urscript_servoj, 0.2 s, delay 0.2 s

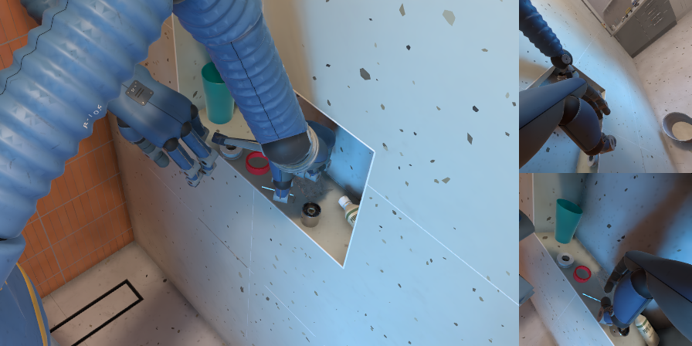R joints 127 -8 -3 106 -49 23 35, 706 -172 38, 0 0 -100, 91 42 0, 3, tips 30 54 176, 33 96 178, 11 70 119, -19 65 106. L joints 123 19 41 129 8 26 -85, 519 -41 116, 28 -8 -96, -29 94 -17, 60, tips 26 -32 198, 42 -117 200, 11 -118 200, -18 -65 106. Torso joints 403. Camera 99 -708 998, 45 47 -76, 75 -66 4
servoj([2.2175, -0.1443, -0.0446, 1.8487, -0.8486, 0.4059, 0.6056]) # right
rq_move(250) # right
set_thumb([0.030, 0.054, 0.176]) # right
set_index([0.033, 0.096, 0.178]) # right
set_middle([0.011, 0.070, 0.119]) # right
set_ring([-0.019, 0.065, 0.106]) # right
servoj([2.1498, 0.3277, 0.7148, 2.2487, 0.1397, 0.4553, -1.4914]) # left
rq_move(156) # left
set_thumb([0.026, -0.032, 0.198]) # left
set_index([0.042, -0.117, 0.200]) # left
set_middle([0.011, -0.118, 0.200]) # left
set_ring([-0.018, -0.065, 0.106]) # left
set_torso([0.403])

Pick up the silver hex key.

servoj([2.1615, -0.1655, -0.0673, 1.8288, -0.8034, 0.4438, 0.5776]) # right
set_index([0.033, 0.095, 0.178]) # right
set_ring([-0.019, 0.065, 0.107]) # right
rq_move(155) # left
set_index([0.042, -0.118, 0.200]) # left
set_ring([-0.018, -0.065, 0.107]) # left
